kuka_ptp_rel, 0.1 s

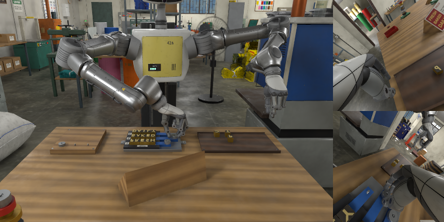R joints 82 46 -97 89 -52 38 120, 562 -11 42, -2 1 -100, -7 100 1, 21, tips 15 32 134, 27 69 136, 6 69 136, -11 46 60. L joints 81 91 -97 126 51 -43 68, 604 372 132, 0 -1 -100, -100 9 0, 14, tips 15 -29 134, 16 -73 136, 7 -47 80, -11 -43 71. Torso joints 654. Base. Camera 1478 -184 478, -93 14 -34, 15 99 0

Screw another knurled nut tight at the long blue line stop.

R: PTP_REL {A1 -0.06, A2 -3.15, A3 1.15, A4 -5.15, A5 1.35, A6 9.45, A7 -11.19}
R: GRIP(23.5)
R: SET_thumb({thumb_x -0.5, thumb_y -1.2, thumb_z 0.0})
R: SET_index({index_x -0.4, index_y 1.7, index_z 0.1})
R: SET_middle({middle_x -0.1, middle_y 2.2, middle_z 0.3})
L: PTP_REL {A1 -0.01, A2 0.06, A3 0.00, A4 0.04, A5 -0.03, A6 0.03, A7 0.01}
